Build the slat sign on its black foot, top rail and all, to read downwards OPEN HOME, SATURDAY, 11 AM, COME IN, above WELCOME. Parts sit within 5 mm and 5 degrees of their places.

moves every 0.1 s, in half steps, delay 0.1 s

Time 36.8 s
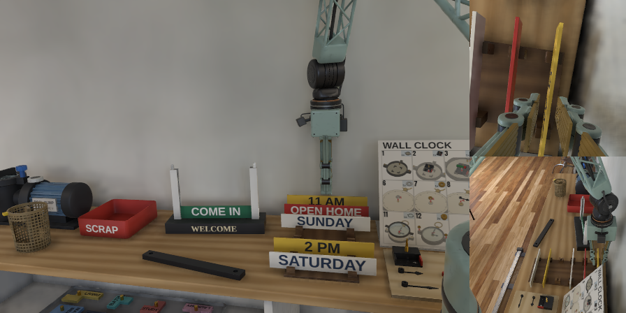C512 R566584536501600505525495597026e573400470

hold
R501518502
R501536502
R499542503
R501530502
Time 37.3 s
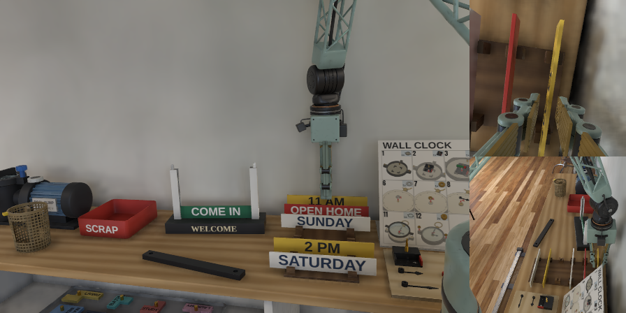C512 R566590537501600505525495597026e573403472

R501518502
R500510500500502500474
hold
hold
hold
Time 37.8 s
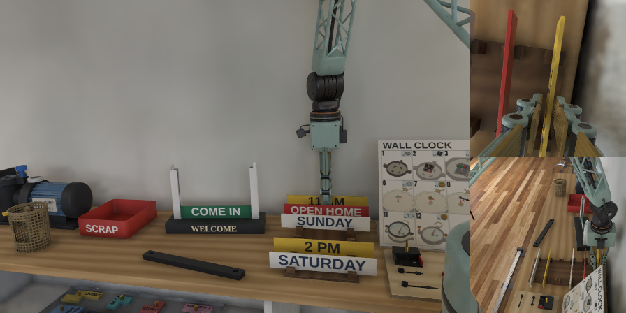C512 R566593537502600505526495596012e572406475

hold
hold
R500496500
R500474500
R496448500
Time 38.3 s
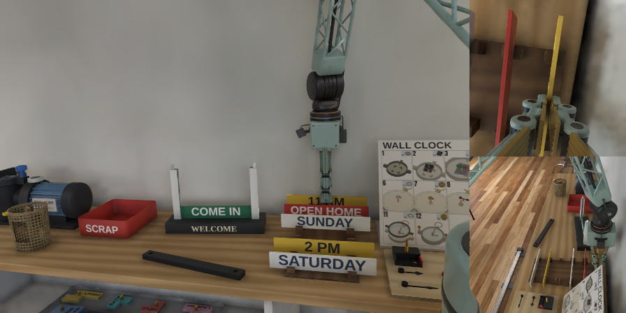C512 R566592537502600505526494596005e572406474

R481422499498498501500
R460410502
R439408502498496501500
R423410502498496501500
R416416501497496502500
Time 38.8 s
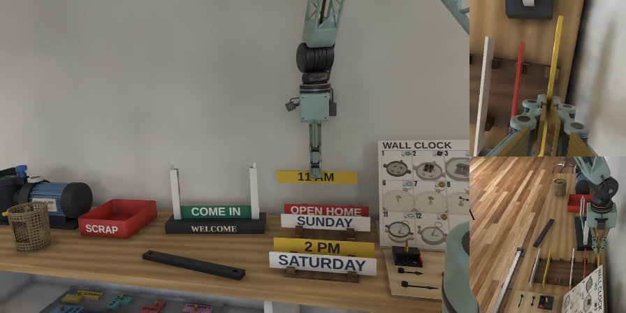C512 R556570537501600506524494597005e570394463

R410420502497496502500
R405426503497494504500
R401430503497494504500
R398434502497496506500
R396440503497496506500
